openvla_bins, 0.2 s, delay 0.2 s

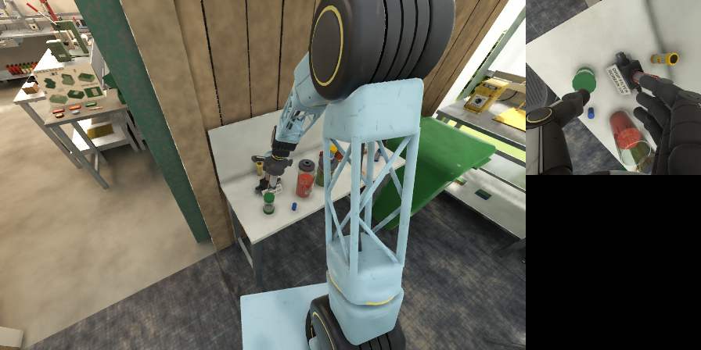R 37 10 936, -13 49 86, 7 -86 51, 75, tips 0 -50 176, 30 48 178, 0 48 178, -30 48 178. Camera 876, 0 -70 -71

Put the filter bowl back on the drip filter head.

125 148 131 114 119 105 127 128 128 128 128 128 128 128 128 128 128 128 128
